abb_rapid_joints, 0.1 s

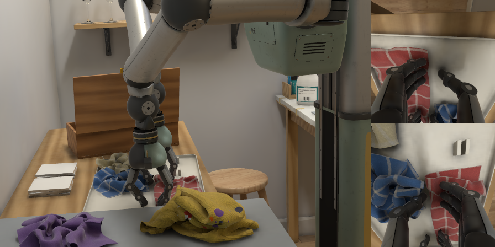R joints 96 10 -126 106 -54 -2 15, 423 -37 26, -2 1 -100, -98 21 2, 26, tips 0 -22 146, 23 22 147, 0 22 147, -23 22 147. L joints 95 21 -125 102 -58 -2 -23, 468 118 22, -2 2 -100, 98 -21 -3, 23, tips 0 19 144, 23 -22 147, 0 -22 146, -23 -22 147. Torso joints 716. Base. Camera 666 1471 511, -21 -95 -22, -97 22 -5
T_ROB_R: MoveAbsJ [96.4,9.7,-126.0,105.7,-54.2,-1.6,14.8], vmax, fine, tool0;
T_ROB_R: g_MoveTo 26.3;
T_ROB_R: Set_thumb [0.0,-21.9,145.9];
T_ROB_R: Set_index [23.0,22.0,146.9];
T_ROB_R: Set_middle [0.0,22.1,146.7];
T_ROB_R: Set_ring [-23.0,21.7,146.7];
T_ROB_L: MoveAbsJ [94.5,21.4,-124.7,102.3,-57.9,-1.7,-23.5], vmax, fine, tool0;
T_ROB_L: g_MoveTo 23.4;
T_ROB_L: Set_thumb [0.0,18.7,144.2];
T_ROB_L: Set_index [23.0,-22.3,146.7];
T_ROB_L: Set_middle [0.0,-22.4,146.3];
T_ROB_L: Set_ring [-23.0,-22.4,146.6];
Set_torso [716.5];
Set_base [0.0,0.0,0.0];

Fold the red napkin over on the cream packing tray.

T_ROB_R: MoveAbsJ [97.9,10.3,-124.7,107.1,-55.5,-0.7,16.7], vmax, fine, tool0;
T_ROB_R: g_MoveTo 36.6;
T_ROB_R: Set_thumb [0.0,-28.4,143.6];
T_ROB_R: Set_index [23.0,26.3,146.9];
T_ROB_R: Set_middle [0.0,26.5,146.7];
T_ROB_R: Set_ring [-23.0,26.1,146.7];
T_ROB_L: MoveAbsJ [95.0,21.7,-124.5,102.8,-58.3,-1.5,-23.3], vmax, fine, tool0;
T_ROB_L: g_MoveTo 31.1;
T_ROB_L: Set_thumb [0.0,26.5,143.8];
T_ROB_L: Set_index [23.0,-22.7,146.8];
T_ROB_L: Set_middle [0.0,-22.3,146.7];
T_ROB_L: Set_ring [-23.0,-22.5,146.8];
